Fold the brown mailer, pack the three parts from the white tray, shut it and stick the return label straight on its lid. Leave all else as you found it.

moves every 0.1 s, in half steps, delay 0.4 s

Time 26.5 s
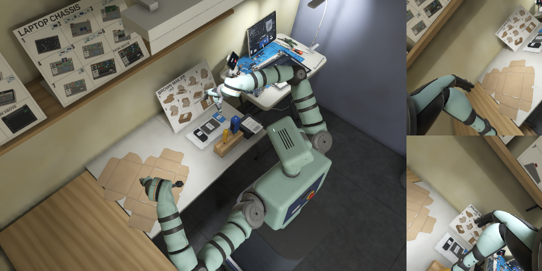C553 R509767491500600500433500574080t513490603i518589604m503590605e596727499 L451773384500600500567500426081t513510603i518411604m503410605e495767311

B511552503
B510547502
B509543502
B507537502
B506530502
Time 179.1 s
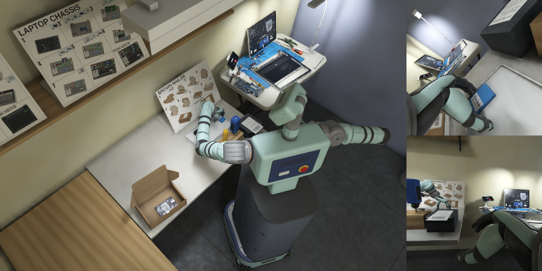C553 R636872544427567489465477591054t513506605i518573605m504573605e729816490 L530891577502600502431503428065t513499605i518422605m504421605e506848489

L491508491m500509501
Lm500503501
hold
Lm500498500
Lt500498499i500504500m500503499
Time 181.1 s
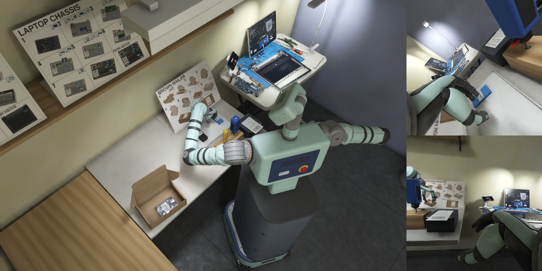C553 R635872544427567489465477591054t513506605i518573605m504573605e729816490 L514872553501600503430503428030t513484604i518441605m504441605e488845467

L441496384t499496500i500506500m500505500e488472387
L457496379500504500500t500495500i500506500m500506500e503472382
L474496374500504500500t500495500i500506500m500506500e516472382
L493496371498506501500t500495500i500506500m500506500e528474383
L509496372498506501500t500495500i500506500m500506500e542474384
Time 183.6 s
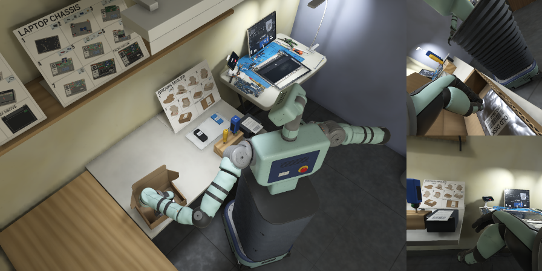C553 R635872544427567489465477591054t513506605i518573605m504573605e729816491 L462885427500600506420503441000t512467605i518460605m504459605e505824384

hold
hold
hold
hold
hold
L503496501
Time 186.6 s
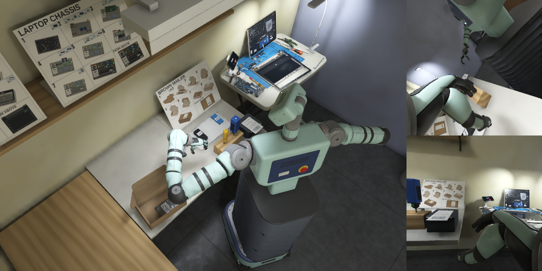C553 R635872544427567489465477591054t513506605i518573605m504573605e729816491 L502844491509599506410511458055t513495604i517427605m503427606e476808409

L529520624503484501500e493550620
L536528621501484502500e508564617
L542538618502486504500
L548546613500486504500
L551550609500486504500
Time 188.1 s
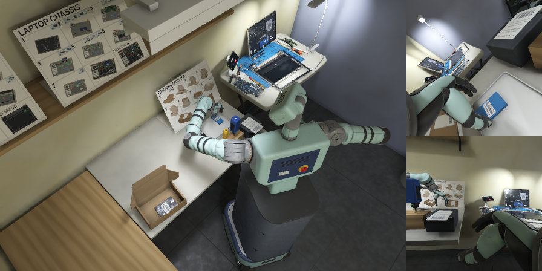C553 R636872544427567489465477591054t513506605i518573605m504573605e729816490 L528884577503600500429502429055t513495604i517427605m503427606e493835491

L498512501500502500500
L498526501500504500500
L500530500
L499528498
L499516498
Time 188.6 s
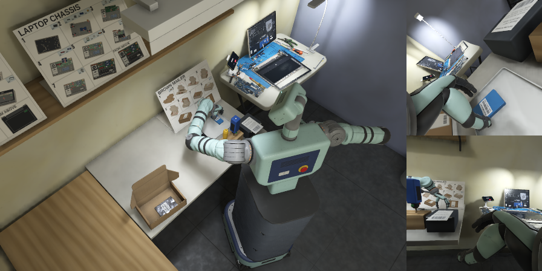C553 R636872544427567489465477591054t513506605i518573605m504573605e729816490 L528887577502600501429502429055t513495604i517427605m503427606e494836491

hold
hold
hold
hold
Lt500497500i500502500m500503500
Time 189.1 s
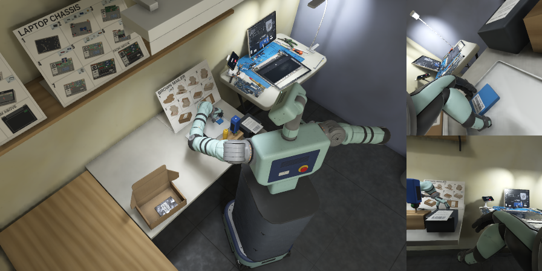C553 R636872544427567489465477591054t513506605i518573605m504573605e729816490 L528893577502600501428502430055t513495604i517427605m503427606e497839491

Lt500494500i500505500m500505500
Lm500505500
Lt500495500i500505500m500505500
Lt500495500i500505500m500506500
Lt500495500i500505500m500506500
Lt500495500i500505500m500506500
Lt500495500i500505500m500506500
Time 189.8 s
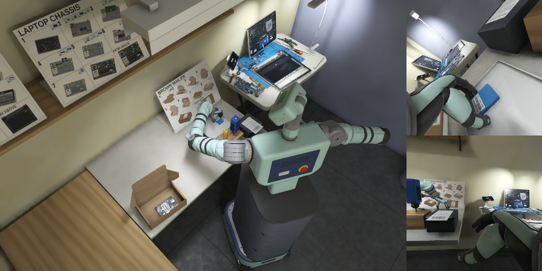C553 R635872544427567489465477591054t513506605i518573605m504573605e729816490 L528893577501600501428502430046t513491604i517432605m503433606e497839491

Lt501500500i500505500m500501499
Lt500499500i500501500m500502499
Lt500491499i500504499m500504499
Lt501483498i500509498m500506499
Lt501478496i500512497m500507498
L501494497
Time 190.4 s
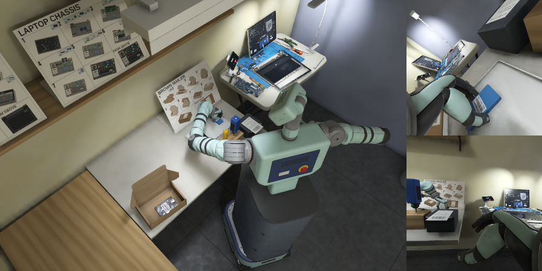C553 R636872544427567489465477591054t513506605i518573605m504573605e729816490 L528893577501600501428502430037t513489604i517439605m503440605e497839492

L501486497t501479496i500512497m500509498
L499472498
L499456498
L499436498
L499428498
L501454497
hold
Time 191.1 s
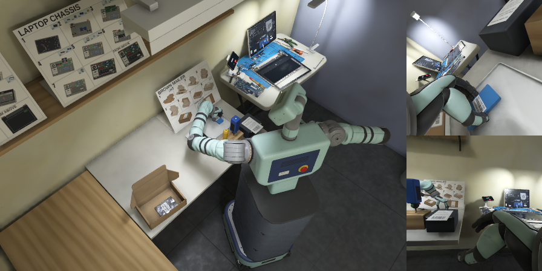C553 R635872544427567489465477591054t513506605i518573605m504573605e729816490 L528889577501600501429502430035t512487604i518440605m503440606e495837491

L499496498
hold
hold
hold
hold
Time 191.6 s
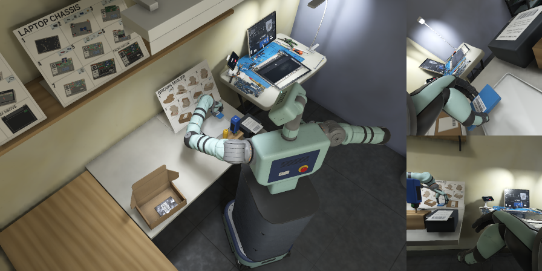C553 R636872544427567489465477591054t513506605i518573605m504573605e729816490 L528878577502600501429502430035t512488604i518440605m503440606e492833491

L500498496
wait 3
L488446486502498499500
L476396470502494499500
L460386451502490499500
L448394437502486499500
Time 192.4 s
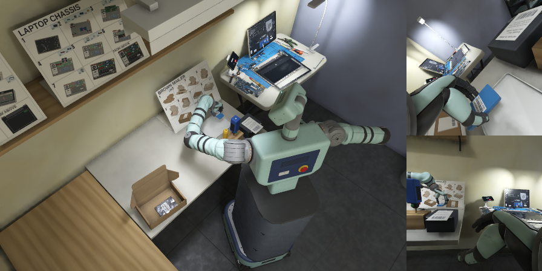C553 R635872544427567489465477591054t513506605i518573605m504573605e729816490 L528878577502600501428502430035t512488604i518440605m503440606e491833491

L442402429501484497500
L442406424501486497500
L447420413501490497500
L455440397502496499500e460448395
L470472383502506499500
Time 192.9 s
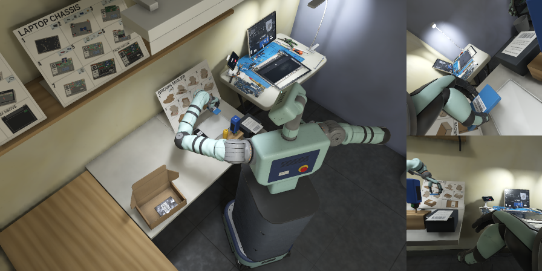C553 R635872544427567489465477591054t513506605i518573605m504573605e729816490 L518853566502600504435504424035t512488604i518440605m503440606e475819477

L483504374499516498500
L494528373497522499500
L502540376498524501500e508476386
L505544377498524501500e518500390
L505546377498524501500e528522387
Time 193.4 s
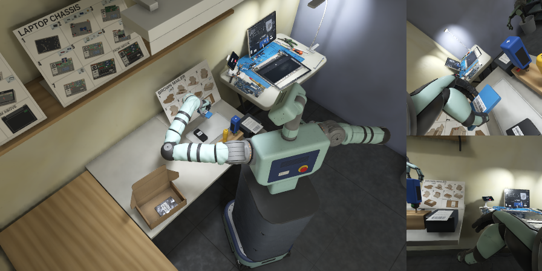C553 R635872544427567489465477591054t513506605i518573605m504573605e729816490 L507839539503600507437507422035t512488605i518440605m503440606e466804447

L504546375500526500500
L502544376498526501500
L502544376498524501500t502479496i499512497m501509497
L505544377498524501500
L503544377498524501500
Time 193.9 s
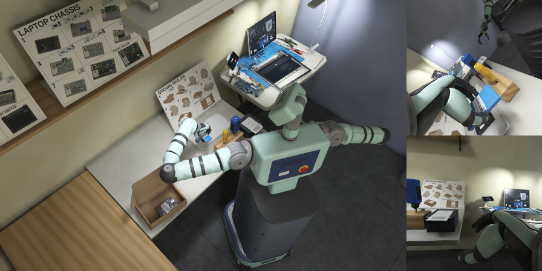C553 R635872544427567489465477591054t513506605i518573605m504573605e729816491 L508851505504600508422507438035t512488605i518440605m503440606e473807415

L499542377498524501500
L483536378496518502500
L463528382496510502500e585492433
L436514396497498504500e581514452
L414500409497488504500e563522470
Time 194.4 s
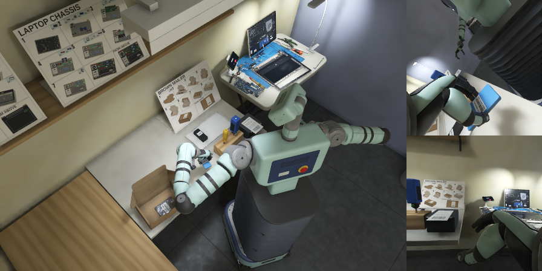C553 R635872544427567489465477591054t513506605i518573605m504573605e729816491 L509863471505600508410508457035t513488605i517440605m504441606e495812387

L396490423496480504500e529510487
L389484435496474504500e504500498
L387482441496472504500e488500506
L392492445497474504500e479500511
L410522460497480504500e474518520
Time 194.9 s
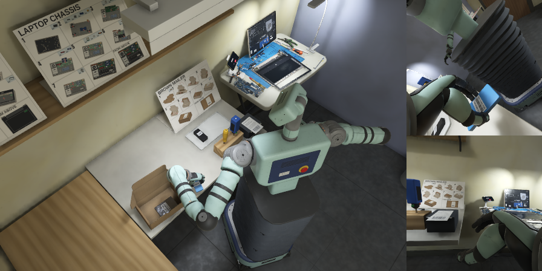C553 R636872543427567489465477591054t513506605i518573605m504573605e729816491 L493868442503600508410506456035t513488605i517440605m504441606e513814376

L435552477497488504500
L459566489
L479564497
L491556500
L496546500
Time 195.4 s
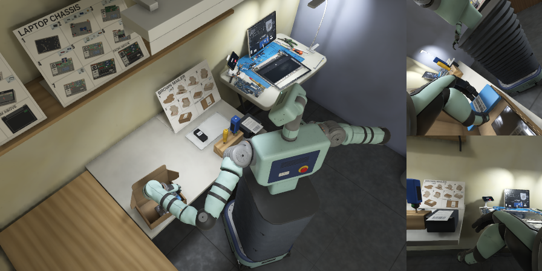C553 R635872543427567489465477591054t513506605i518573605m504573605e729816491 L466870428500600506422504438035t513488605i517440605m504441606e507818380

L498540501
L500534500
L500520500
hold
hold
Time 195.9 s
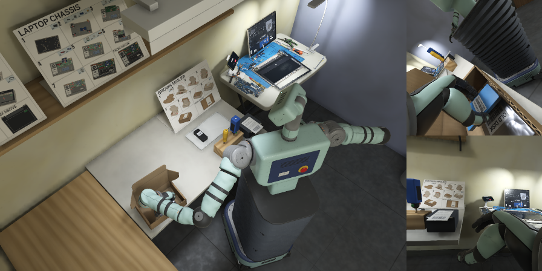C553 R635872544427567489465477591054t513506605i518573605m504573605e729816491 L461886427499600506422503437035t513488605i517440605m504441606e506828386

hold
hold
L501496502
hold
hold
Lt500484497i500509498m500506498
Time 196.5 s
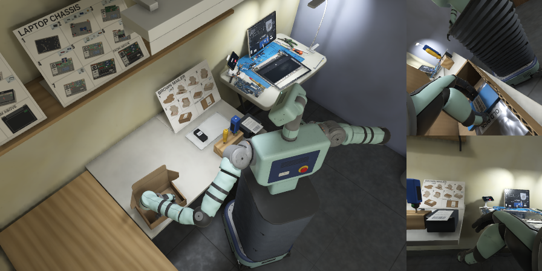C553 R635872544427567489465477591054t513506605i518573605m504573605e729816491 L461890427499600506422502437035t513488605i517440605m504441606e506829387

Lt500494499i500503499m500502499
Lt500501500i500499500m500499500
Lt500501500i500499500m500499500
Lt500501500i500498500m500498500
Lt500502500i500498500m500498500
Lt500505500i500493500m500493500
Lt500508500i500489500m500488500
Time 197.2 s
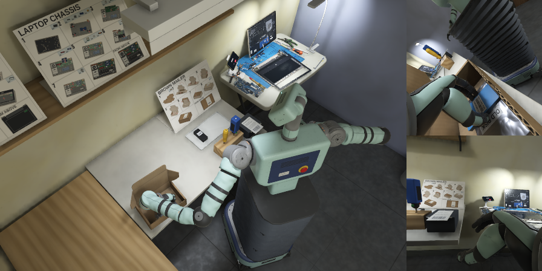C553 R635872544427567489465477591054t513506605i518573605m504573605e729816491 L461890428499600506422502437038t513489604i517439605m503439606e506829387

Lt500504500i500491500m500490499
Lt500501500m500495499
Lt500499500
Lt500499500
L501494502
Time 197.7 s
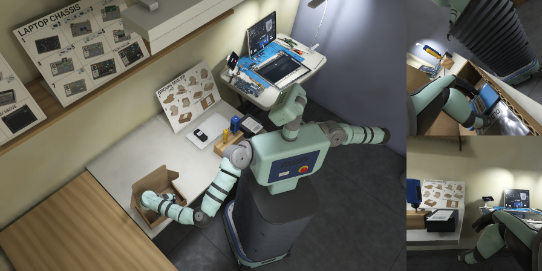C553 R635872544427567489465477591054t513506605i518573605m504573605e729816491 L461890428499600506422502437053t513496605i518430605m503430606e506829387

L501468502
L502438499
L505418502e501452475
L515410508e504448473
L546424524500498500500e522458469
L576448540501496497500e538478469
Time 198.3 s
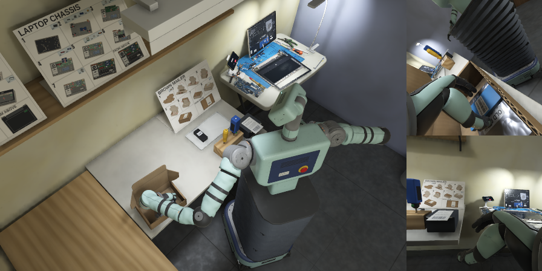C553 R635872544427567489465477591054t513506605i518573605m504573605e729816491 L461885428498600505422502437055t513495605i518427605m503427605e506825384

L594466549501494497500e547496474
L594478549
L558488531502498499500
L519494511
hold
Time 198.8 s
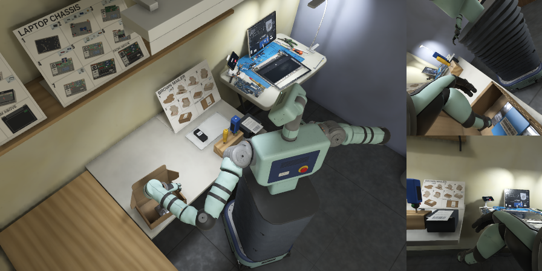C553 R635872544427567489465477591054t513506605i518573605m504573605e729816491 L473867434498600505424501435055t513495605i518427605m503427605e513816376

hold
hold
hold
B501495500
B503483500
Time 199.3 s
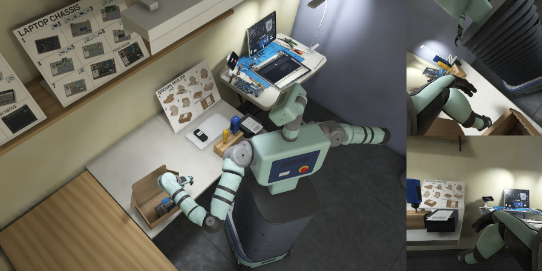C553 R635872544427567489465477591054t513506605i518573605m504573605e729816491 L483865440498600505425502434055t513495605i518427605m503427605e517817375

L504496503500500500500 B505469500
B507460500
B507459499
B505467499
B503482500
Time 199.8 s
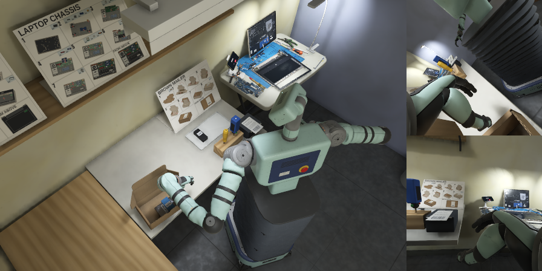C553 R638871545427568489465477591054t513506605i518573605m504573605e736816494 L486866441499600506425503434055t513495605i518427605m503427605e523817378

hold
L483508493
L494502496
hold
hold
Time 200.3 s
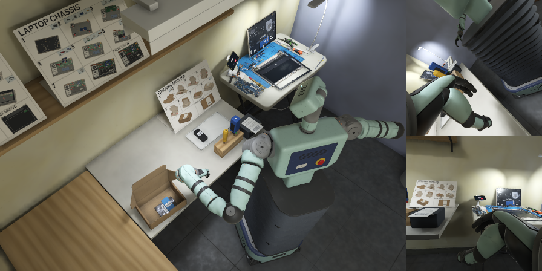C553 R657872554426566489465477591054t513506605i518573605m504573605e748816500 L504864450497600505425501434055t513495605i518427605m503427605e535817385

hold
hold
hold
hold
L515486548
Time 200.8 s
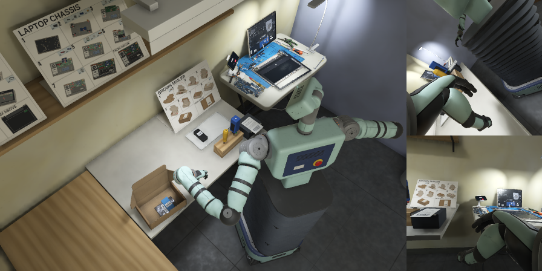C553 R655872553427567489465477591054t513506605i518573605m504573605e748816500 L503865449498600505425502434055t513495605i518427605m503427605e536817384

L532472598499498498500
L527472619497498499500
L514476621499498498500e414514561
L498482620e411516577
L483490621501498497500e409514591
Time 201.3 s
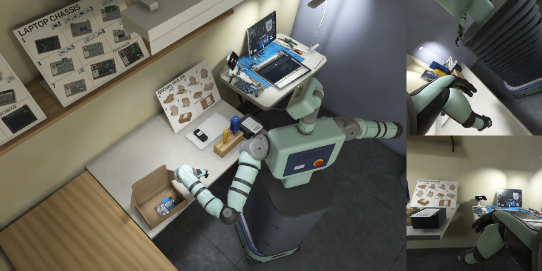C553 R655872552427567489465477591054t513506605i518573605m504573605e748816500 L505863456498600505425502434055t513495605i518427605m503427605e530817387

L474494621e416508599
L471496620500498500500e425504605
L471498620e436502609
L476504620502496499500e450508610
L486516619e467522611
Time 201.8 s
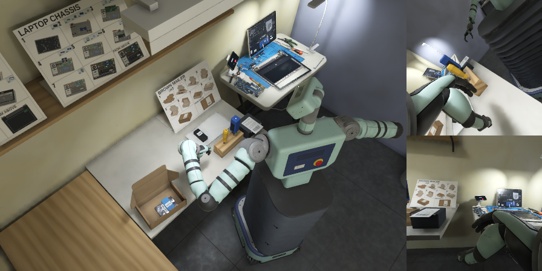C553 R654872553427567489465477591054t513506605i518573605m504573605e748816500 L505859489501600503426502433055t513495605i518427605m503427605e505820409

L498530615501498502500e482534610
L509542610e498546606
L518554601503498501500
L518576576
L514588549
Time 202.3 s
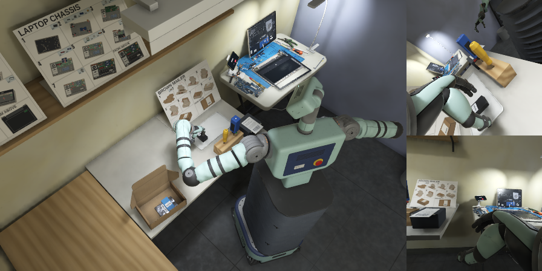C553 R654872553427567489465477591054t513506605i518573605m504573605e748816500 L498863522502600501427502432055t513495605i518427605m503427605e492823440

L509558522
L505518506
hold
hold
L501514497
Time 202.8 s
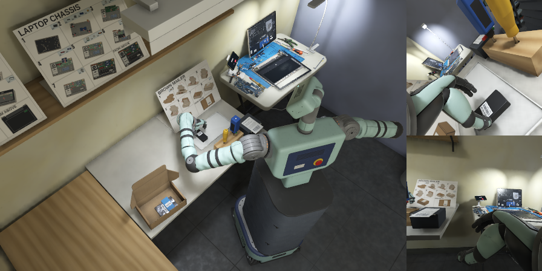C553 R655872553427567489465477591054t513506605i518573605m504573605e748816499 L501882543503600501427502431055t513495605i518427605m503427605e497837458

L501528497500498500500
L501532497
L501532497
L501520497
hold
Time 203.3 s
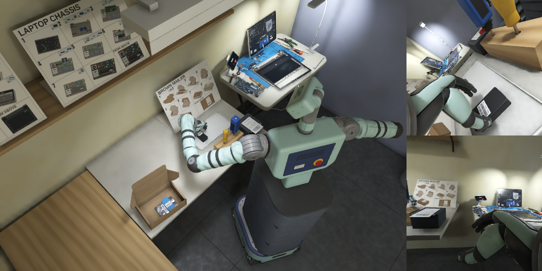C553 R655872553427567489465477591054t513506605i518573605m504573605e748816500 L502885543502600501428502431055t513495605i518427605m503427605e499839458

hold
L501496497
Lt500497500i500503500m500503500
Lt500495500i500505500m500505500
Li500505500m500505500
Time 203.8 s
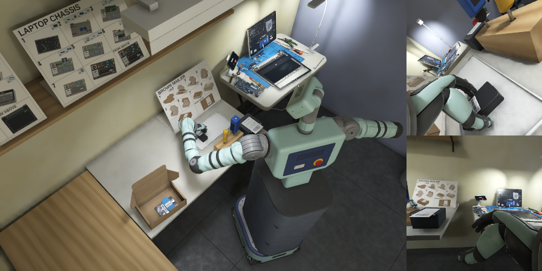C553 R655872553427567489465477591054t513506605i518573605m504573605e748816500 L502891543502600501428502431055t513495605i518427605m503427605e500841459

Lt500495500i500505500m500505500
Lt500496500i500505500m500505500
Lt500496500i500505500m500505500
Lt500496500i500505500m500505500
Lt500497500i500502500m500501500
Lt500488498i500506499m500502499
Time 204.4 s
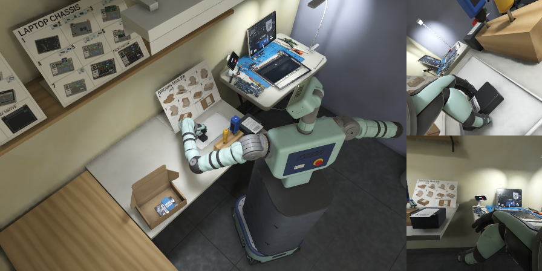C553 R655872553427567489465477591054t513506605i518573605m504573605e748816500 L502891543502600501428502431044t513489605i517433605m503433605e500841459

Lt501480496i500511497m500505498
Lt501478495i500513497m500507498
L500492500t502478495i500515497m500509498
L502482499
L504456498
L507426496
L511398495
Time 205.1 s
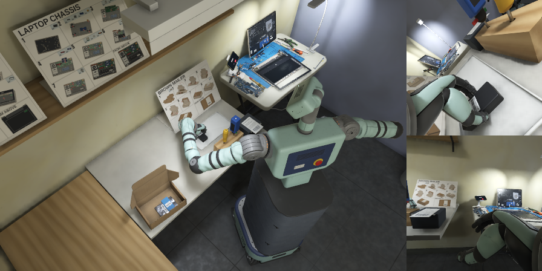C553 R654872553427567489465477591054t513506605i518573605m504573605e748816500 L502891543502600501428502431037t513486604i518437605m503436605e500841459

L515380495e470446493
L520374495500498500500
L524374495
L536378491
L550386488499498498500
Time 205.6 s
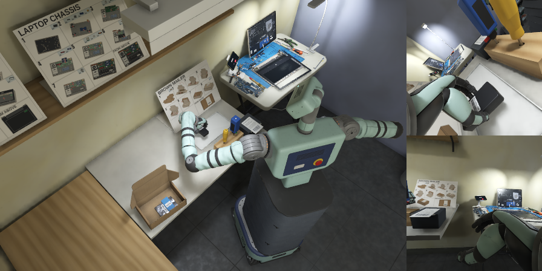C553 R654872553427567489465477591054t513506605i518573605m504573605e748816499 L504869543501600502428502430037t513486604i518438605m503437605e494830456

L574406483
L596428478497498499500e489462505
L611452475497496499500
L619470473500496500500
L622480472500496500500
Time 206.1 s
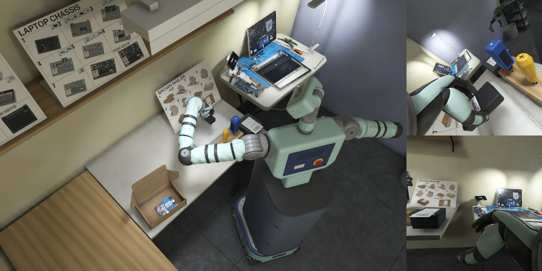C553 R654872553427567489465477591054t513506605i518573605m504573605e748816500 L517839540500600501430501429037t513486604i518438605m503437605e487812455

L614484473e503500555
L571490484501498497500e505508540
L524494495
hold
hold
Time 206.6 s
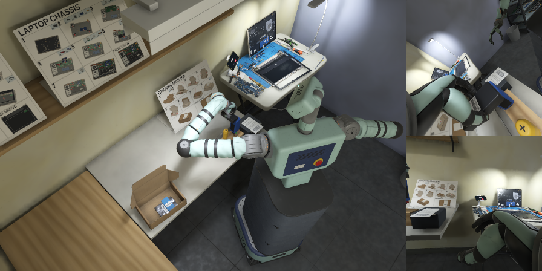C553 R655872553427567489465477591054t513506605i518573605m504573605e748816500 L548832534499600500432499426037t513486604i518438605m503437605e486807464

hold
hold
L504498498
hold
L501496497
